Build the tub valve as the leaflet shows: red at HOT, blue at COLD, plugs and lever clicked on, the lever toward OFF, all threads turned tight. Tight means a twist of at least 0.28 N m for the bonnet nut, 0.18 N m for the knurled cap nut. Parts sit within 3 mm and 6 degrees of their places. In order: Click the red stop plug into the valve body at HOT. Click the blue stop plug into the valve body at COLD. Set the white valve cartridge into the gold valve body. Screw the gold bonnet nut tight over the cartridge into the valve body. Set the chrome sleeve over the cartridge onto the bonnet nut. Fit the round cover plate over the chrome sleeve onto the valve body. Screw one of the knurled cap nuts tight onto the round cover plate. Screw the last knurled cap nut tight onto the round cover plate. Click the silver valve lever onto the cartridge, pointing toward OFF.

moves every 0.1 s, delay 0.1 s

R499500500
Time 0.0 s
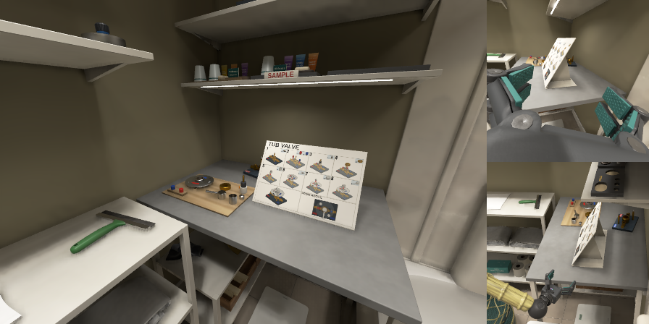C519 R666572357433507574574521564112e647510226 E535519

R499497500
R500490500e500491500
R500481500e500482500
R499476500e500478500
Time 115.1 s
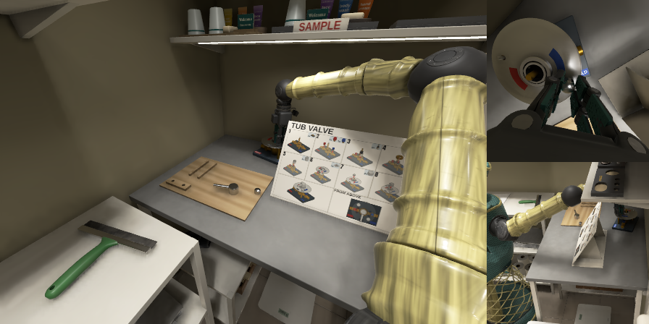C531 R542594455500600501511501401022e601513353 E470531

R499500499500509500500
hold
hold
R499500499500499500510
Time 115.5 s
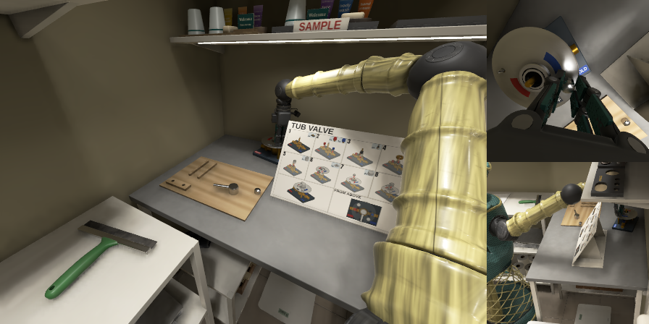C531 R542594455500600501498501400022e600511352 E470531

R499500499500499500506
hold
hold
hold
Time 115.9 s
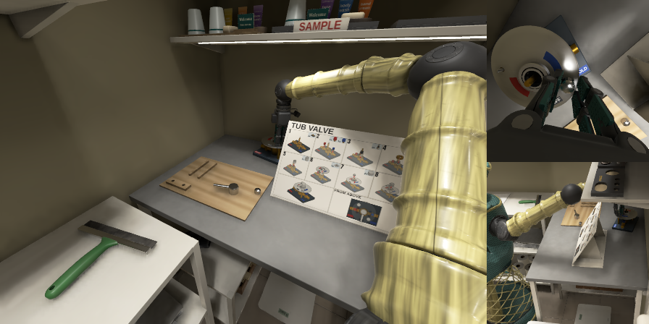C531 R542594455500600501499501400028e600511352 E470531

R500497500500497500500
R500496500500491500500
R499497499500476500500
R499499499500460500500
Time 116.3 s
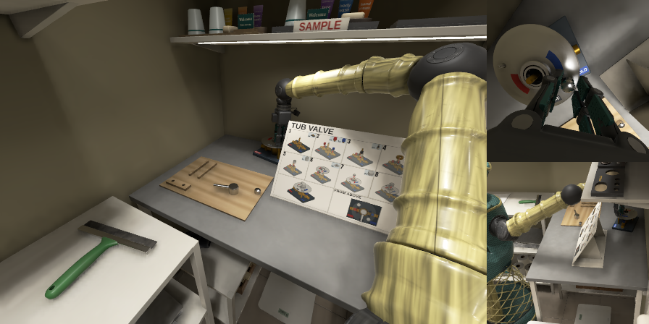C531 R542593455500600501510501401028e600512352 E470531

R500500500500453500500
R500500500500451500500
R499499499500451500500
R499499499500451500500
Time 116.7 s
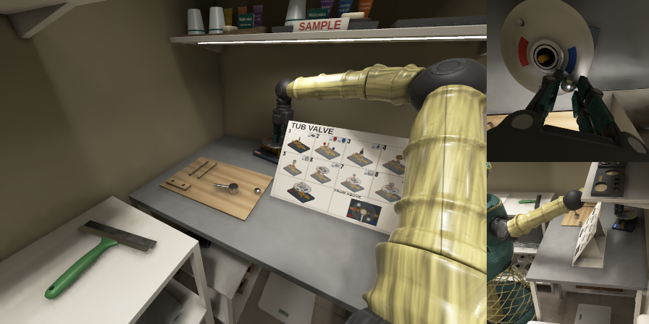C531 R542593455500600501573500432028e605518354 E470531

R499500499500452500500
R500501499500452499500
R499501500500452499500
R499500500499454500500
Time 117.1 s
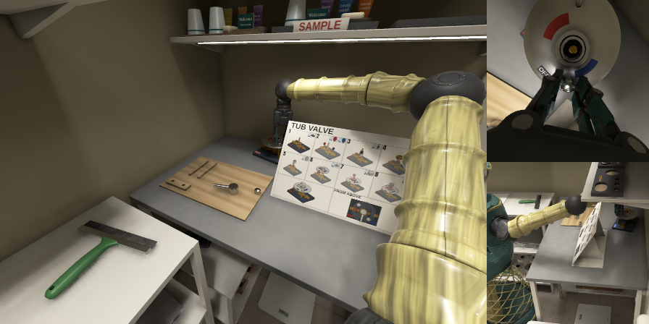C531 R542594455501600501600499499028e609524355 E470531

R500500499499466500500
R500501499500480500500
R499500499500491500500
hold
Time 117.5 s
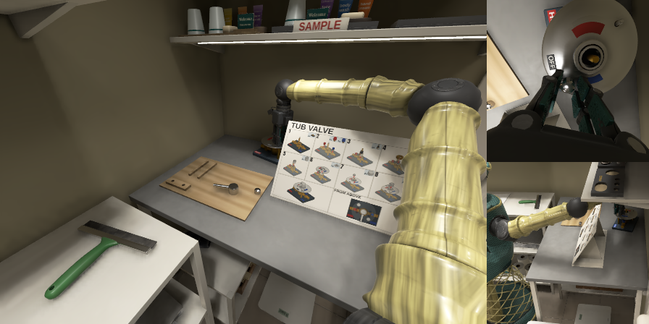C531 R542594455501600500591499542028e610528356 E470531

hold
R499499500500500500489
hold
hold
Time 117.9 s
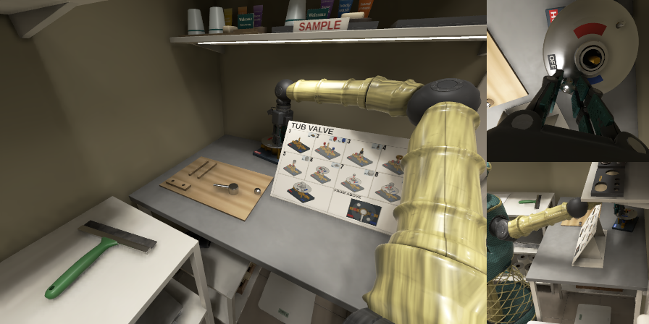C531 R542594455501600500590499543022e610528356 E470531

hold
R499499499501503500500
R499499499501519500500
R500499499500535500500
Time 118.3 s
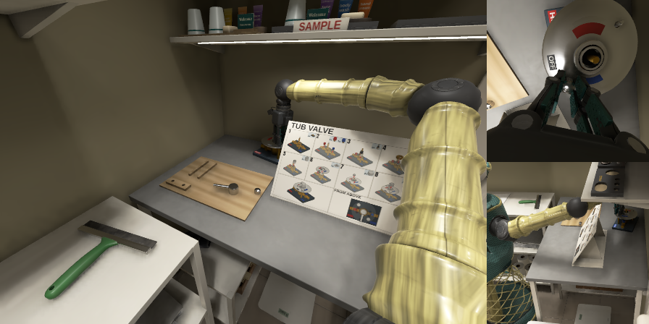C531 R542594455500600501593499538021e610528356 E470531

R499499499500542500500
R499499499500541500500
R499499499500531500500
R499499499500518500500
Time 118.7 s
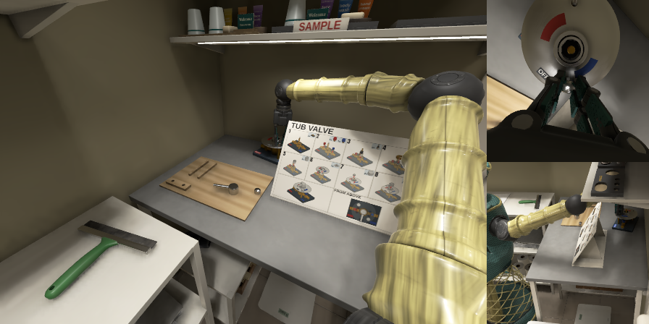C531 R542594455500600500598500479021e608524355 E470531

R499499499500508500500
hold
hold
R499499499500500500510
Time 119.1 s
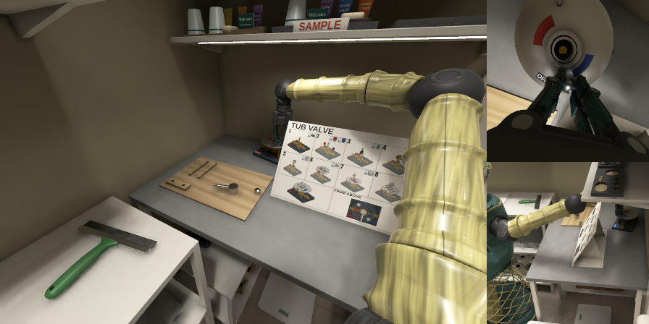C531 R542594455500600500595500468021e608523355 E470531

R499499499500500500507
hold
hold
hold
R500498500500497500500
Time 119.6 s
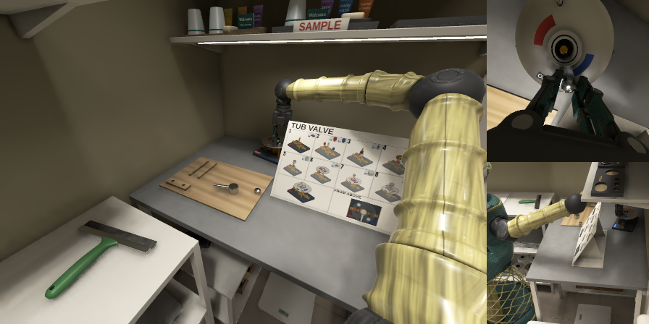C531 R542594455500600500595500468028e608523355 E470531

R500496499500492500500
R500497499500479500500
R499500499500466500500
R499501500500461500500
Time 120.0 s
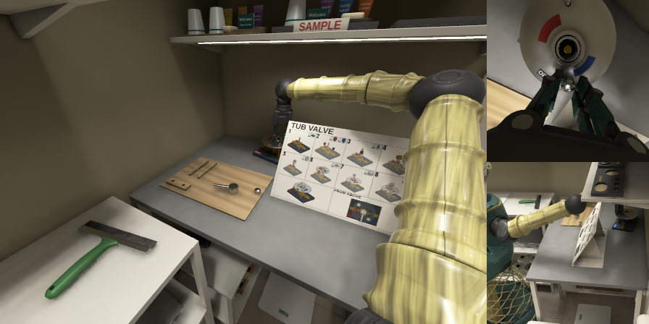C531 R542593455500600500599500483028e608524355 E470531

R499501500500462500500
R500501499500471500500
R499501499500482500500
R500500499500492500500
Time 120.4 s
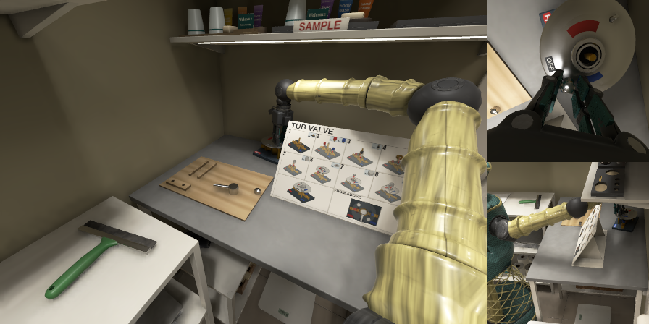C531 R542594455500600501593500536028e610528356 E470531

hold
hold
R499499500500500500489
hold
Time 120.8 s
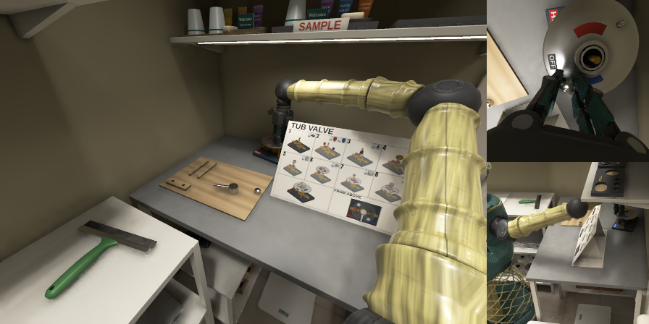C531 R542594455500600501590500543028e611528356 E470531

hold
hold
R499499499500503500500
R499499499500518500500
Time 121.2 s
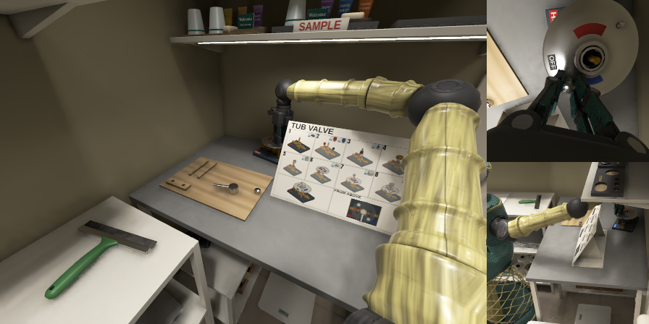C531 R542594455500600500590500543021e610528356 E470531

R499499499500535500500
R499499499500542500500
R499499499500541500500
R499499499500531500500
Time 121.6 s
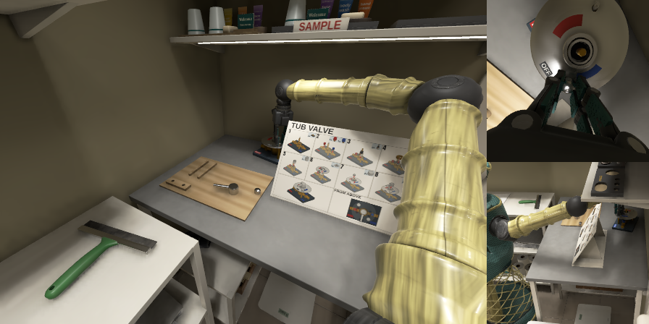C531 R542594455500600500600500500021e609526356 E470531

R499499499500518500500
R499499499500509500500
hold
hold
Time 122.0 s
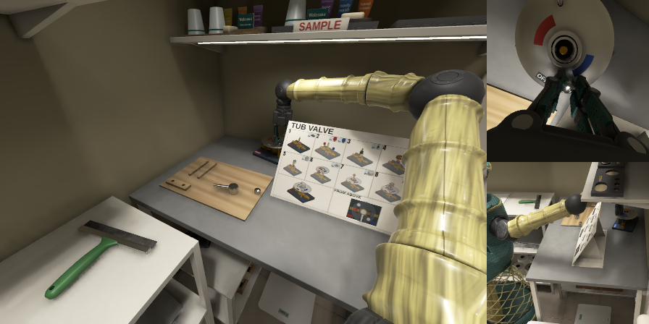C531 R542594455500600500595500468021e608523355 E470531

R499499499500499500510
R499499499500499500507
hold
hold
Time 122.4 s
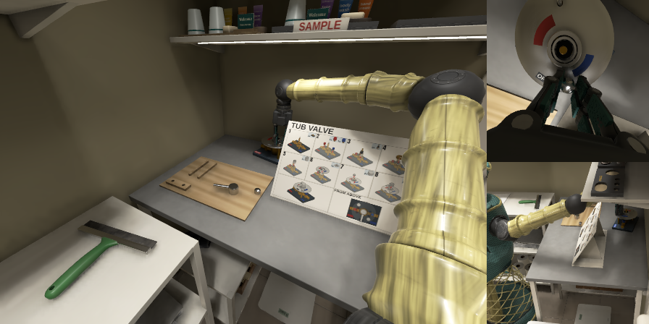C531 R542594455500600500595500468029e608523355 E470531

hold
R500497500500498500500
R500496499500492500500
R499497499501479499500
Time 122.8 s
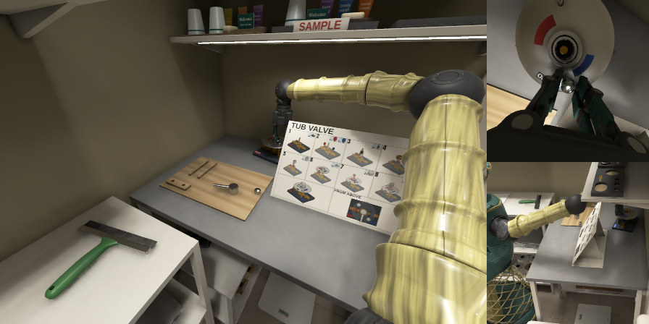C531 R542594455500600500595500469028e608523355 E470531

R499500499500467499500
R500501499499461500500
R500501500500462500500
R500501500500472500500
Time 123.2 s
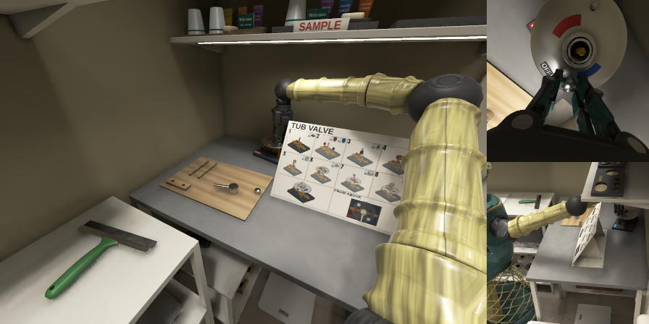C531 R542593455501600500599499513028e610526356 E470531

R499501499500482500500
R499500499500491500500
hold
hold
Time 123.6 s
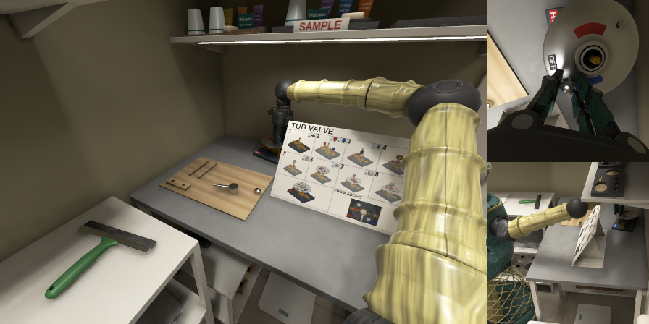C531 R542594455500600501590499543028e611528356 E470531

R499499500500500500489
hold
hold
hold
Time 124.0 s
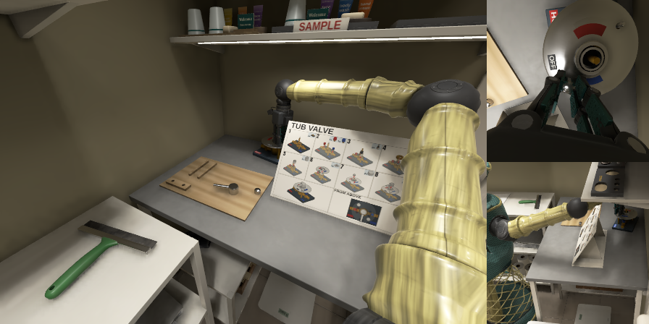C531 R542594455500600500590500543021e610528356 E470531

R499500499500504500500
R499500499500519500500
R499500499500535500500
R499500499501542500500
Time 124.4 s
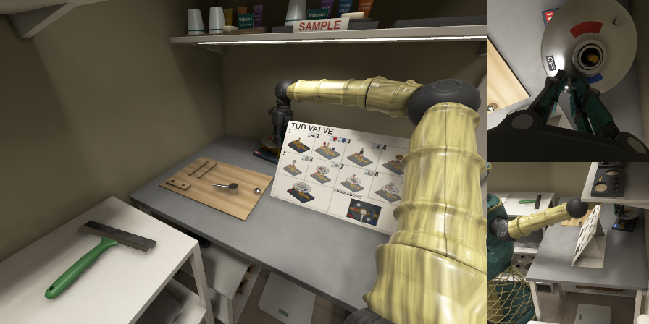C531 R542594455500600500595500531021e610528356 E470531

R499499499501541500500
R499499499500530500500
R499499499500518500500
R499499499500509500500
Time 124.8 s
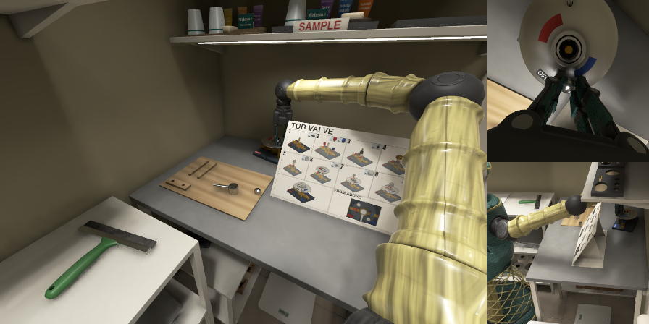C531 R542594455500600501597500476021e609524355 E470531

hold
hold
R499499499500500500510
R499499499500500500508
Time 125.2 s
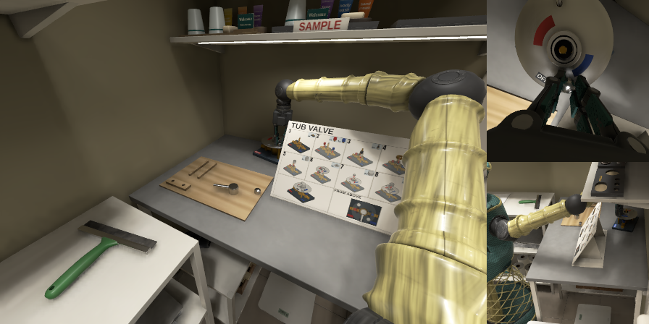C531 R542594455500600501595500468021e608524355 E470531

hold
hold
R500499500500499500500
R500498500500497500500
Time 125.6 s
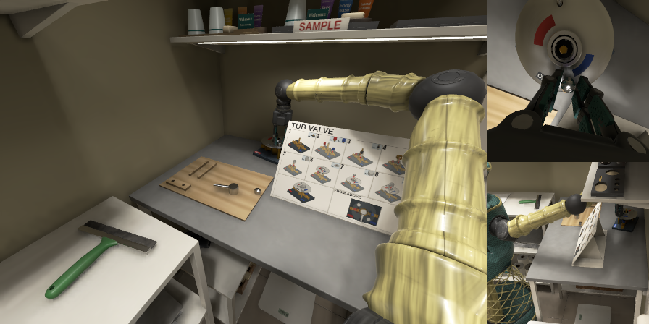C531 R542594455500600501595500468029e608524355 E470531

R499497499500498500500
R499498499500517500500
R499499499500538500500e492487497
R500500500500547500500
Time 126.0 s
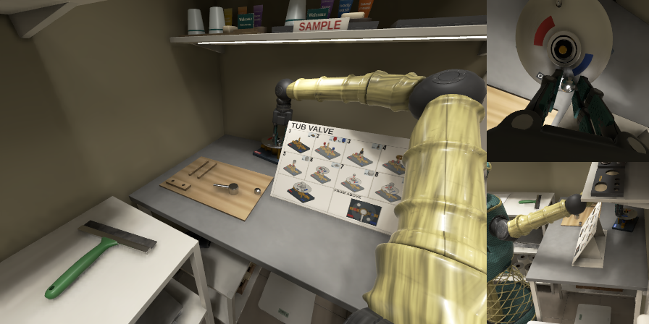C531 R542594455500600501592500460029e608523355 E470531

R500500499500546500500
R499500499500533500500
R500501499500520500500
R500501500500509500500
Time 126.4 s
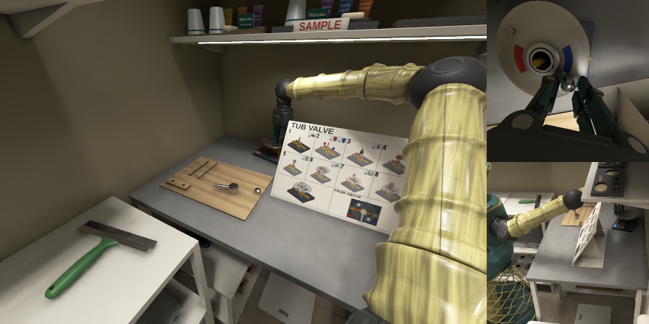C531 R542594455500600500550500414029e604517354 E470531

hold
R499499499
R499499499500500500489
hold
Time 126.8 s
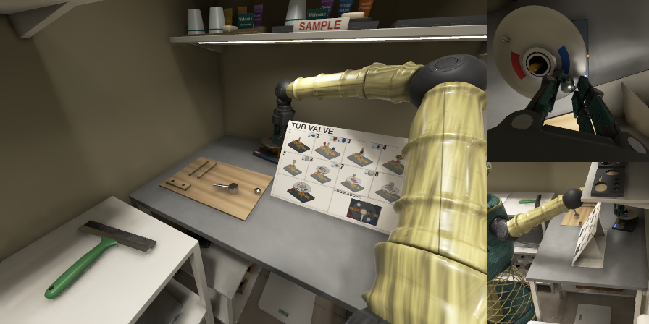C531 R542594455500600500543500410029e604517353 E470531

hold
hold
R499499499500503500500
R499499499501518500495
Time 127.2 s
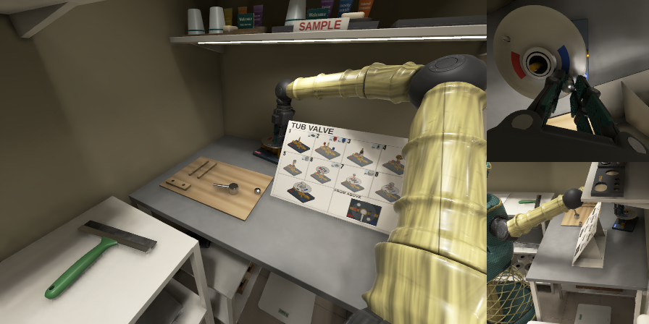C531 R542594455500600500543500410021e604517354 E470531

R499499499501534500500
R500499499500542500500
R500499499500542500500
R499499499500531500500
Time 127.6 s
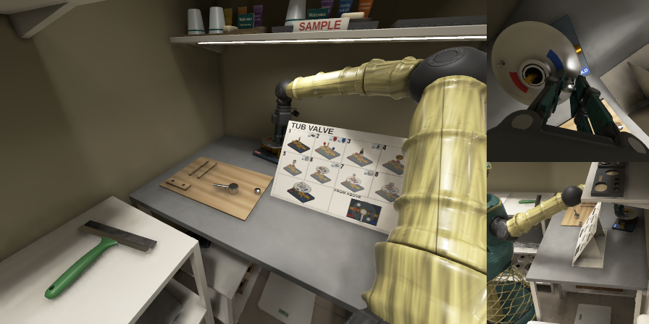C531 R542594455500600501501501400021e601513352 E470531

R499499499500518499500
R499499499500509499500
hold
hold
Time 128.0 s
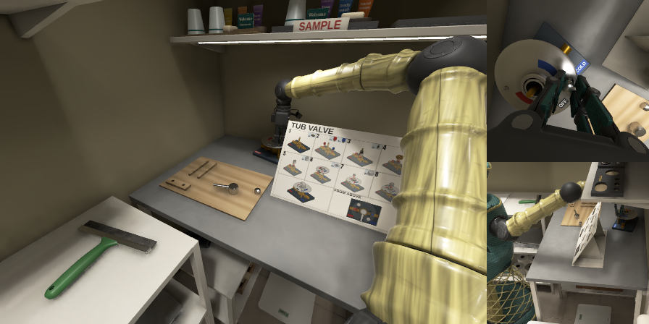C531 R542594455501600501468501405021e598509352 E470531

R500499499500499500510
R500499499500499500507
hold
hold
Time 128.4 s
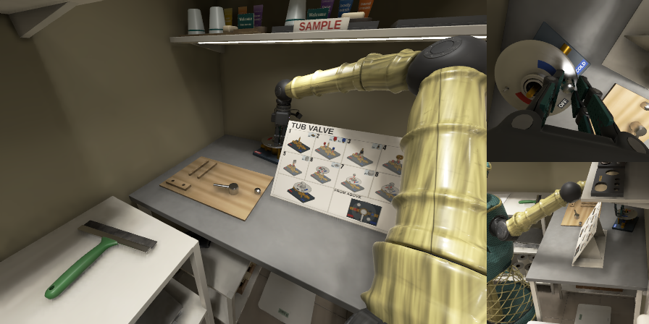C531 R542594455501600501468501405031e598509352 E470531

R499499500
R499498500500497500500
R499496499500491500500
R500497499500476500500
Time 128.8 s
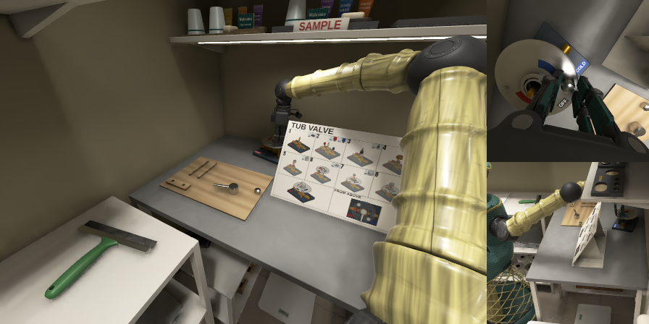C531 R542594455501600501470501405028e598509352 E470531

R500499499500461500500
R500500500499454500500
R500500500499453500500
R499499499500452500500
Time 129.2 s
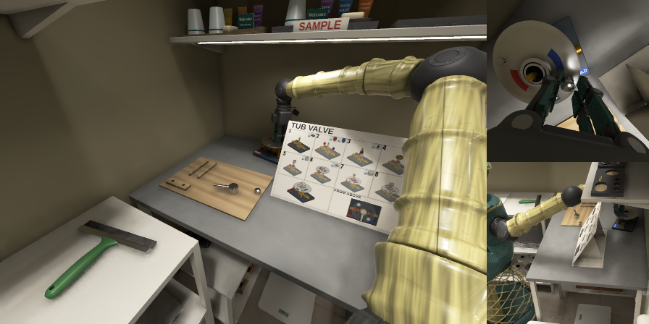C531 R542593455500600501521500402028e602514353 E470531

R499499499500452500500
R499500499500452500500
R500500500500453500500
R500500500500453500500
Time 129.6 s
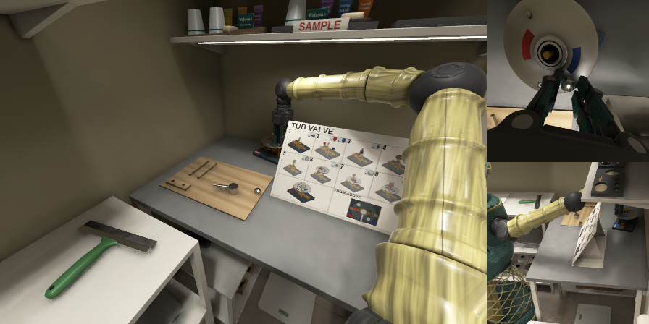C531 R542593455500600500581500442028e607521354 E470531

R499500499500452500500
R499501499500452500500
R499501499500455500500
R499501500500467500500
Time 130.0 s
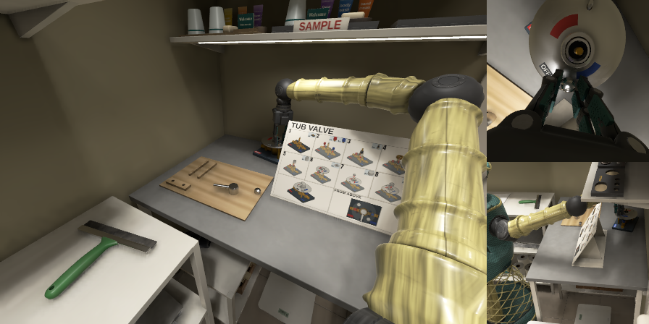C531 R542593455500600501599500511028e610526356 E470531

R499500500500480500500
R500499499500491500500
hold
hold
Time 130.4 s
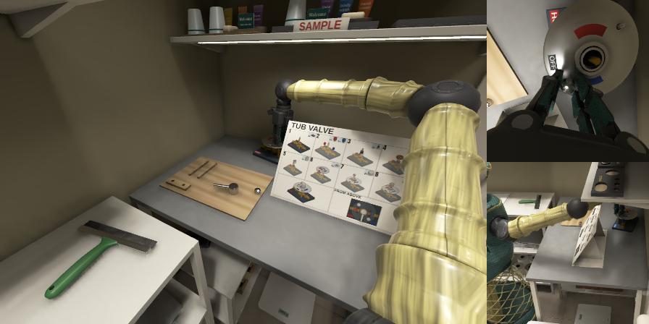C531 R542594455500600501590500544028e611529356 E470531

R499500500500500500489
hold
hold
hold
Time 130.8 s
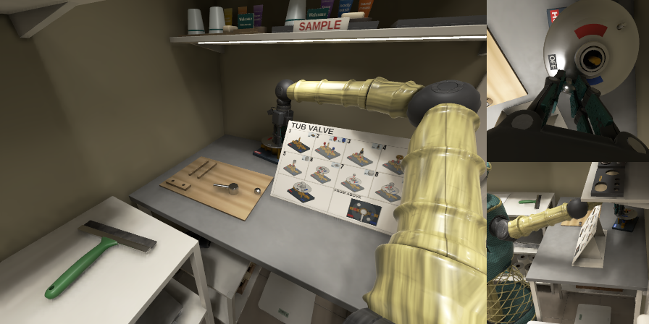C531 R542594455500600501590500545021e611529356 E470531

R499499499500504499500
R499499499500520500500
R499499499500536500500
R499499499500544500500
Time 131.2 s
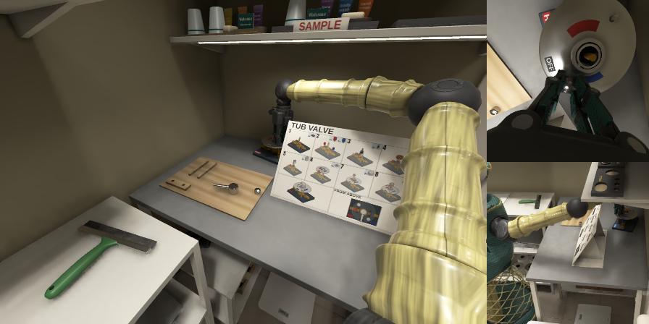C531 R542594455500600500597500525021e610528356 E470531

R499499499500543500500
R499499499501532500500
R499499499500519500500
R499499499500509500500
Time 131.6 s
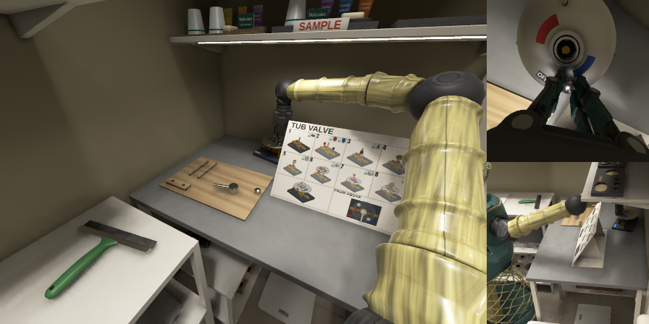C531 R542594455500600501596500471021e609524355 E470531

hold
hold
R499499499500500500510
R499499499500500500508
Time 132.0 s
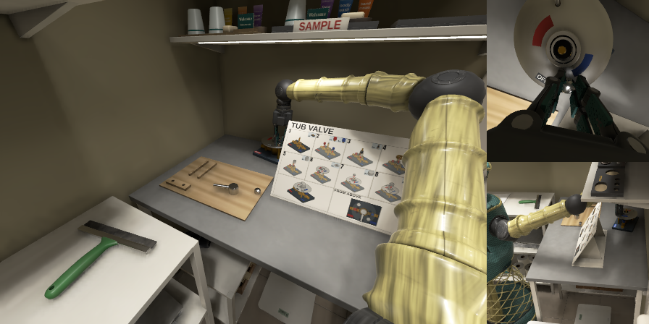C531 R542594455500600501594500466021e608524355 E470531

hold
hold
R500499500500499500500
R500497500500497500500
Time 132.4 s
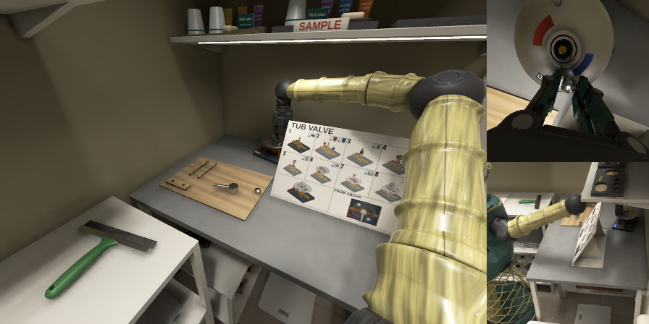C531 R542594455500600501594500466029e608524355 E470531

R499496499
R499497499500516500500
R499499499500537500500
R499501500500546500500
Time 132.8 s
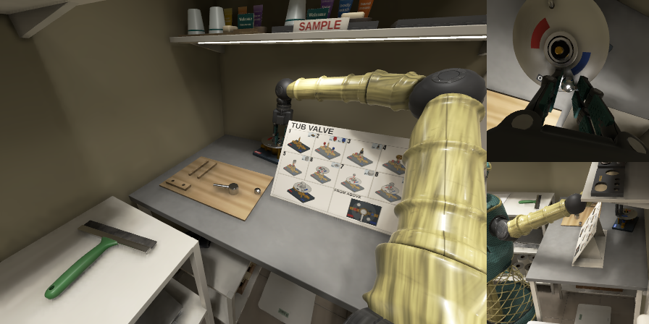C531 R542593455500600501587500451029e608523355 E470531

R500501499500545500500
R500501499500533499500
R500501499500519499500e494491498
R500500500500509500500
